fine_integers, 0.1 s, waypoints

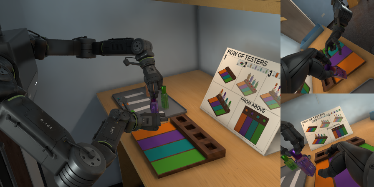R 525 33 97, 33 81 -47, 93 -38 0, 49, tips 13 8 105, 20 70 106, 5 70 106, -8 34 56, -17 33 50. L 539 112 156, 1 0 -100, -14 99 0, 16, tips 12 -24 105, 20 -51 105, 6 -53 105, -8 -36 47, -18 -35 43. Base. Camera 344 -901 604, 13 91 -39, 97 -19 -12
52487,3266,9690,-19051,-12793,-11408,4894,1263,847,10451,1979,7025,10570,510,6976,10551,-838,3360,5563,-1737,3284,5011,53913,11244,15626,-2153,31226,-40,1572,1184,-2389,10467,1951,-5123,10517,568,-5319,10533,-841,-3639,4704,-1808,-3468,4281,0,0,0

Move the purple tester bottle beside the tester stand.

52519,3332,9686,-18918,-12874,-11393,4909,1273,806,10445,1979,7088,10568,509,6990,10554,-847,3364,5474,-1790,3287,4963,54389,9064,15356,-1529,31223,-105,63,1208,-3907,10043,1903,-4689,10381,483,-4497,10210,-861,-3582,4662,-1733,-3338,4402,-32,12,4
